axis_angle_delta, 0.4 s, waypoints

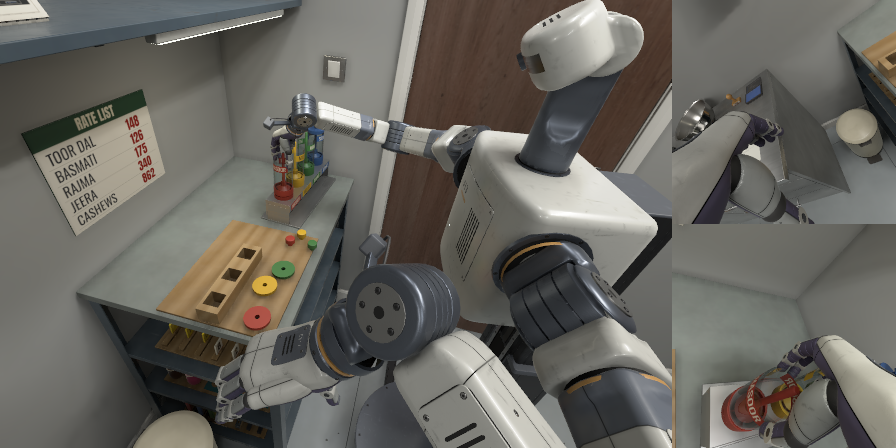R 575 -480 1076, 1 1 -100, 65 -76 0, 60, tips 15 8 125, 24 82 125, 6 83 125, -9 41 57, -21 40 52. L 400 310 1185, 0 0 -100, -100 0 0, 96, tips 15 12 123, 21 -106 124, 4 -106 125, -13 -107 122, -28 -104 102. Base. Camera 350 499 1589, 2 -79 -61, -99 -9 7

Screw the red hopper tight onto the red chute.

right position: 0.0 0.2 0.0; rotation: -0.01 0.04 -1.00 17.1; gripper: 4.5; thumb: 0.1 1.8 -0.2; index: -0.1 -0.9 -0.1; middle: 0.0 -0.9 -0.2; ring: 0.0 0.0 0.0; little: 0.0 0.0 0.0
left position: 0.0 0.0 0.0; rotation: -0.80 -0.56 -0.21 0.1
base: 0.0 0.0 0.0
